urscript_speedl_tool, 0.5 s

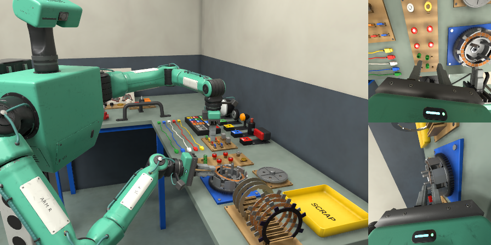R 98 502 910, 94 22 26, -22 97 -6, 12. L 118 440 1098, 0 100 0, 1 0 -100, 40. Base. Camera 585, 0 33 95, 100 0 0

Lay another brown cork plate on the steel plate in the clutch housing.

speedl(in_tool([0.014, -0.004, -0.044, -0.02, -0.02, -0.14]), a=5) # right
rq_move(226) # right
speedl(in_tool([0.000, 0.000, 0.000, 0.00, 0.00, 0.00]), a=5) # left
rq_move(163) # left
set_base([0.000, 0.000, 0.000])
